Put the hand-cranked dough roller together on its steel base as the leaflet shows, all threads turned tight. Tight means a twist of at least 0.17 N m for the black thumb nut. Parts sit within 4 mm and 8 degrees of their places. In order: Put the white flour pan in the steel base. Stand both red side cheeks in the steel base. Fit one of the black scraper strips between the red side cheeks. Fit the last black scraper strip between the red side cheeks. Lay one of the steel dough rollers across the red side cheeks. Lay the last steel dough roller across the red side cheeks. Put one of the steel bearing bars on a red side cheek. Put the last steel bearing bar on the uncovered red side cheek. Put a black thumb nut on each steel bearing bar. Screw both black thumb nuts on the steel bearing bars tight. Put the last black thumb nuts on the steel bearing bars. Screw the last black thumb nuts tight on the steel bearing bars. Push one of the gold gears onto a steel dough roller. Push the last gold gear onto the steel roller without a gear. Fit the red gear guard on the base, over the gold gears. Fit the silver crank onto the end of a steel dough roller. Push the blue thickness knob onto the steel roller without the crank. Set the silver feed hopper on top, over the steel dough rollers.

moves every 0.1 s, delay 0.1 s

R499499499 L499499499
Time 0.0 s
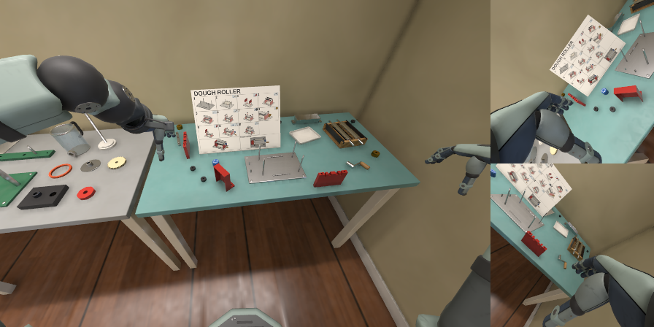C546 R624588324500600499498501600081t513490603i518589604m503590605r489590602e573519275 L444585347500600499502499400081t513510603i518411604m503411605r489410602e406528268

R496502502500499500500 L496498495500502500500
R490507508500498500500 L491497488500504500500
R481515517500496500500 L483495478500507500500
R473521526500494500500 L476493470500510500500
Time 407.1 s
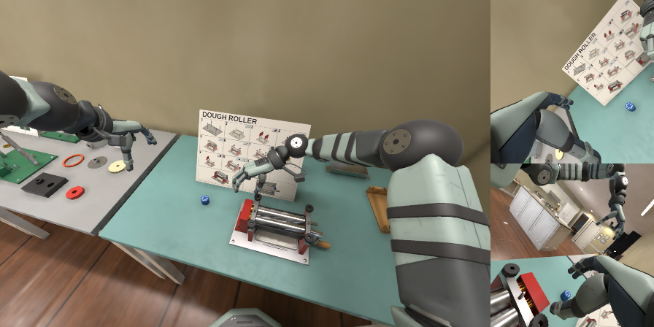C546 R494619337470594484407468482054t513506605i520573605m505573606r492534555e559547302 L434581334499600499484499401081t512509604i520412605m505412606r492466555e395530251

R436499516529488493500
R436498516529488492500
R442508514526489492500
R453524511522491492500
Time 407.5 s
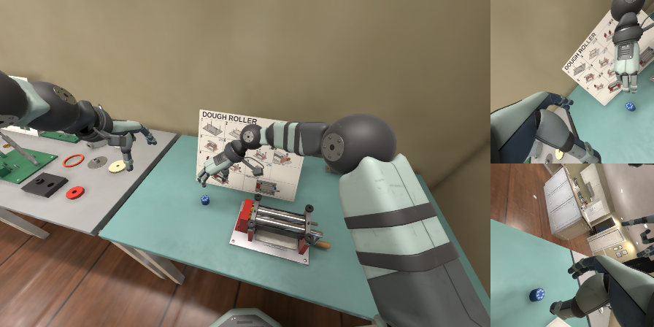C546 R469620345480596519411490456054t513506605i520573605m505573606r492534555e535547300 L434581334499600499484499401081t512509604i520412605m505412606r492466555e395530251

R470541507515494495500e471528503
R488550504507498498500e492532510
R500549501e502532513
R504538500e502527510
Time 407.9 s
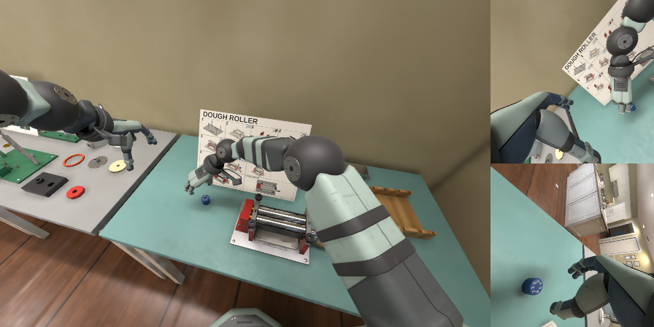C546 R460639348484594530413501451054t513506605i520573605m505573606r492534555e528558302 L434581334499600499484499401081t512509604i520412605m505412606r492466555e396529252

R502523498e501518506
R501509498
hold
hold
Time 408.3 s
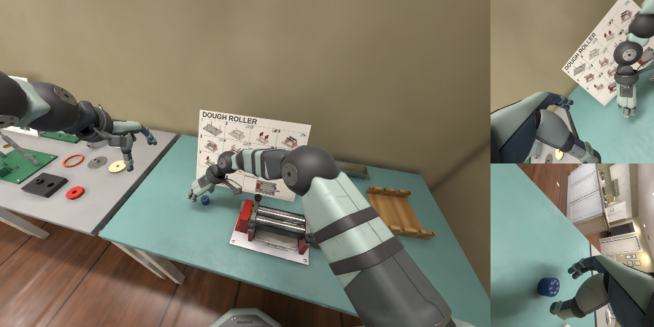C546 R460645348484594530413501451054t513506605i520573605m505573606r492534555e528562303 L434581334500600499484499401081t512509604i520412605m505412606r492466555e395530251

R502499499
hold
hold
hold
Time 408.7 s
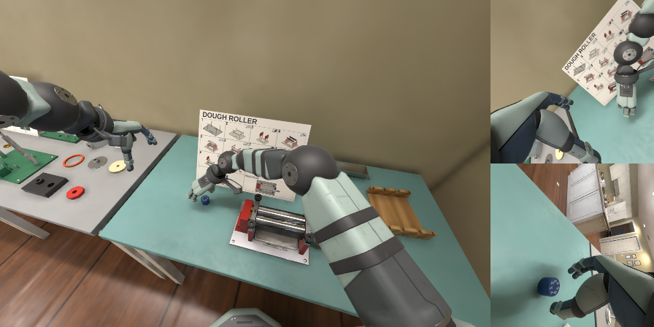C546 R461645348484594530413501451054t513506605i520573605m505573606r492534555e528562303 L434581334499600499484499401081t512509604i520412605m505412606r492466555e395530252

hold
hold
hold
R502499498
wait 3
R502509499t500502500i500497500m500496500
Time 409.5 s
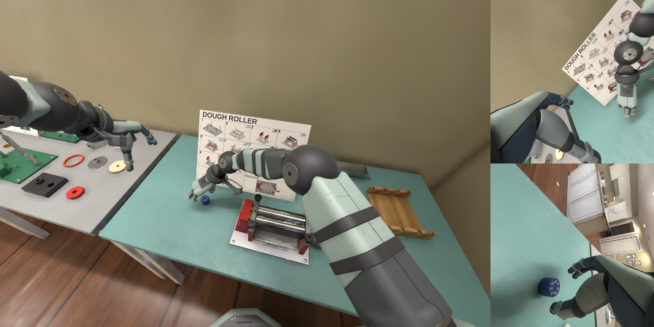C546 R461645347484594530413501451054t513506605i520573605m505573606r492534555e528562303 L434581334499600499484499401081t512509604i520412605m505412606r492466555e395530251

R503518500t500505500i500494500m500493500
R503519500t500508500i500491500m500490500
R503514500t500510500i500489500m500489500
R502508499t500510500i500488500m500489500
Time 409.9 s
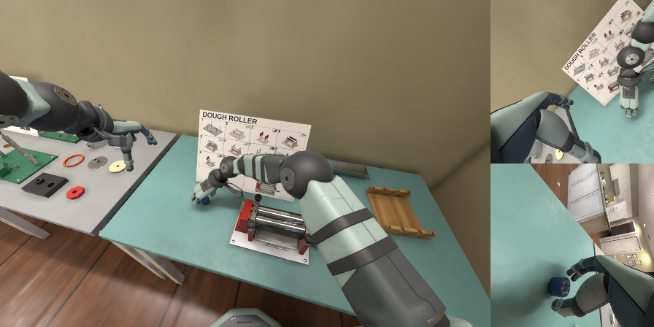C546 R461652348484594530413501451038t513513605i520564606m505563606r492534555e528567304 L434581334499600499484499401081t512509604i520412605m505412606r492466555e395530251

R501504498t500510500i500495500m500494500
Rt500504500i500495500m500495500
Rt501507498i500495499m500496498
Rt502522493i499487496m500488495r500500498
Rt504536484i498481493m499483491
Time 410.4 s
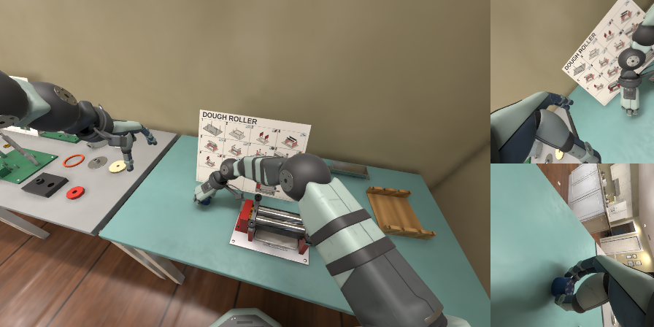C546 R461653348484594530413501451026t513518605i520557606m505557605r492534555e528568304 L434581334499600499484499401081t512509604i520412605m505412606r492466555e395530252

Rt504535485m499484492r500500497
Rt504535485i497481494m499483493
R501498499t504533487i496482494r500500498
R501492499t504529489i497484495m500485495r500500498
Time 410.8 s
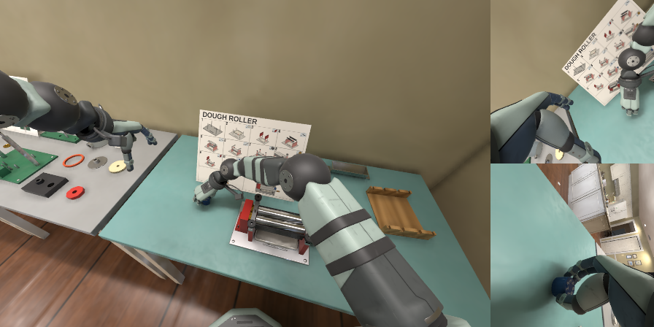C546 R461653348484594530413501451023t512520604i521556605m505556605r492534552e528568304 L434581334499600499484499401081t512509604i520412605m505412606r492466555e395530251

R501485499t503524492i497486496m500488496r500500498
R501474498t503519495i498489497m500491497r500500498
R501467498t502514496i498491497m500493497r500500498
R501467499t501510498i499493498m500494498r500500498
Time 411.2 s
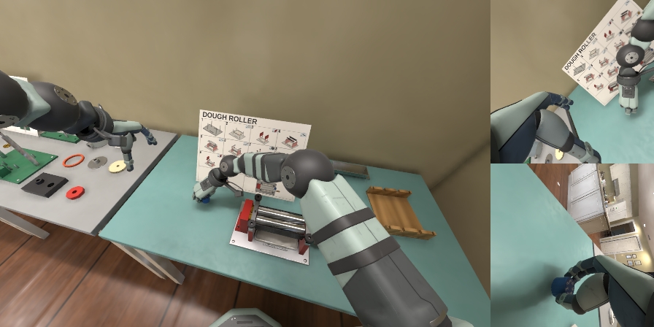C546 R461646348484594530413501451024t513519605i520557606m505556606r492534550e528561303 L434581334499600499484499401081t512509604i520412605m505412606r492466555e395530251

R501474499t501509498i500494498m500496498r500501498
R501485499t501511498
R501494499t501518496i499491498m500493498
R501498499t502525492i498487496m500489496r500501499
